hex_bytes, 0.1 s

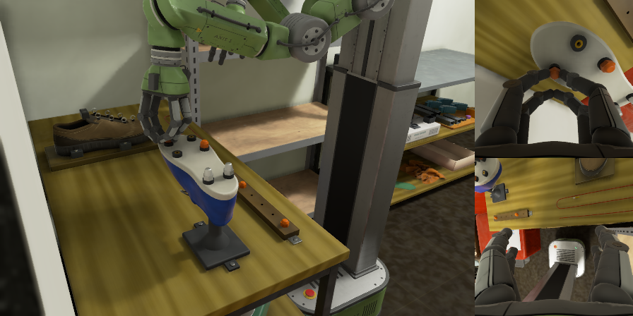R -29 270 1168, -18 87 -45, -44 34 83, 126, tips 18 -74 147, 18 74 147, -18 74 147, -18 -74 147. L -149 343 740, -8 98 -16, 91 0 -41, 11, tips 18 14 146, 18 -13 146, -18 -5 143, -18 6 143. Base. Camera 538, 1 47 88, 100 -2 0

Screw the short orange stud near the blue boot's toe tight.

8008008008008008000008008008008008008008008008008008008008057DD7FF8657F3A93FFF800800800800800800800800800800800800800800800
